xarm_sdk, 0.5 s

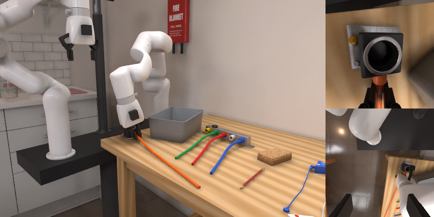R 227 -280 362, 0 0 -100, 0 100 0, 89. L 343 -113 37, 7 25 -96, 30 92 26, 12. Camera 1137 -766 372, -68 70 -21, 72 70 0
right.set_servo_cartesian([227.1, -279.6, 362.2, -180.0, 0.0, 180.0])
right.set_gripper_position(850)
left.set_servo_cartesian([343.4, -113.1, 37.1, 164.7, -0.6, 162.3])
left.set_gripper_position(117)

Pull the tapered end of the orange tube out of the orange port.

right.set_servo_cartesian([227.5, -279.8, 362.1, -180.0, 0.0, 180.0])
left.set_servo_cartesian([376.5, -119.4, 39.4, 164.9, 0.2, 162.7])
left.set_gripper_position(0)
